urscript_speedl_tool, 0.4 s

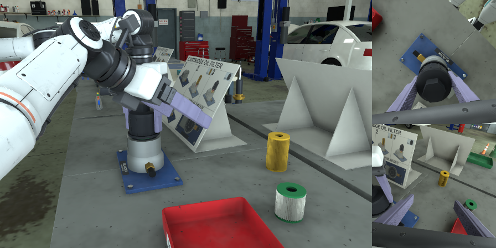R -5 165 582, 61 58 54, 67 0 -74, 109. L -115 236 737, 0 100 0, -93 0 38, 75. Camera 361, 0 30 95, 100 1 0

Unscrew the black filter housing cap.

speedl(in_tool([0.000, 0.000, 0.000, 0.00, 0.00, 0.00]), a=5) # right
rq_move(38) # right
speedl(in_tool([0.000, -0.001, -0.001, 0.00, 0.01, -2.21]), a=5) # left
rq_move(124) # left
